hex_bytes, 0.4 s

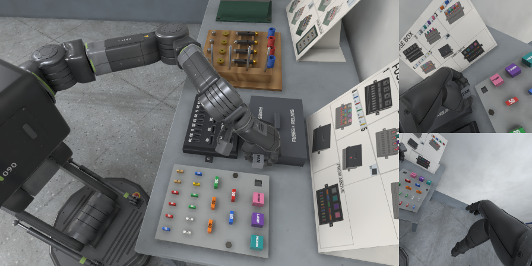R -283 334 25, 0 100 0, 90 0 -43, 96, tips 15 -12 123, 21 106 124, 4 106 125, -13 107 122, -28 104 102. L 120 577 330, -1 100 0, -99 -1 17, 22, tips 15 -28 124, 23 -65 125, 7 -65 125, -10 -42 56, -22 -41 52. Base. Camera 655, -5 81 59, 100 6 0

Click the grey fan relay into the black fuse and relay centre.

80D7FB7FC8008008000008008008008008008008008008008008008008008008003EB9797C9800800800ED1800800800800800800800800800800800800800800800800800800
